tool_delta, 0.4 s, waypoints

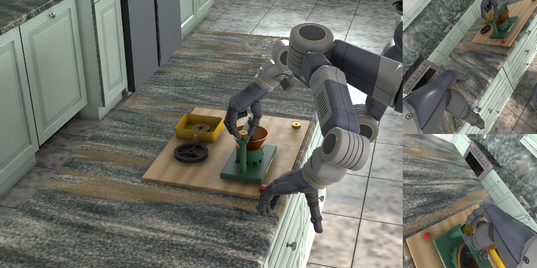R 96 824 1542, 0 100 -1, -98 0 -20, 19, tips 15 32 124, 24 65 125, 7 68 125, -9 41 58, -21 40 52. L 171 781 1087, 0 100 0, 73 0 -68, 96, tips 15 12 123, 21 -105 124, 4 -106 125, -13 -107 122, -28 -104 102. Base. Camera 1865, -1 47 88, 100 3 0

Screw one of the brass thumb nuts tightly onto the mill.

R501501501500499602485t501506498i499496499m499494498r499501499l500500500 L500500500500500500500t500500500i500500500 B500500500
